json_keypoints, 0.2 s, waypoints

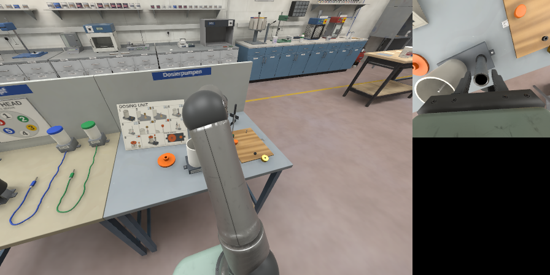R 571 -109 1026, 0 0 -100, -33 -94 0, 47. Base. Head -17 41. Camera 13 125 1570, 72 -22 -66, -30 -96 0
{"arm": {"points": [571.2, -109.4, 1145.7, 582.1, -77.5, 1025.7, 560.1, -141.1, 1025.7]}, "base": [0.0, 0.0, 0.000], "head": [-0.301, 0.720]}

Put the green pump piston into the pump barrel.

{"arm": {"points": [581.5, -113.1, 1159.2, 592.5, -81.3, 1039.2, 570.4, -144.9, 1039.2]}}
